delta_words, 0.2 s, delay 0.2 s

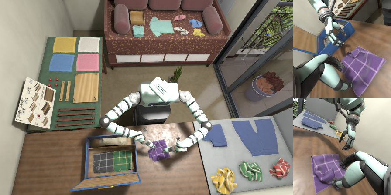R 177 1461 285, 26 96 14, 76 -11 -64, 40, tips 12 13 105, 18 66 105, 3 66 105. L 321 1453 229, 14 99 2, 97 -14 18, 40, tips 13 -13 105, 17 -66 105, 3 -66 105. Base. Camera 1580, 8 89 45, 100 -9 0

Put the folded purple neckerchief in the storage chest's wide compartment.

R right 13 up 2 near 23 tipnear 4 ccw 15 tipleft 3 close 1t500500500i500500500m500500500 L right 27 down 2 away 29 ccw 1 tipleft 3 open 1t500500500i500500500m500500500
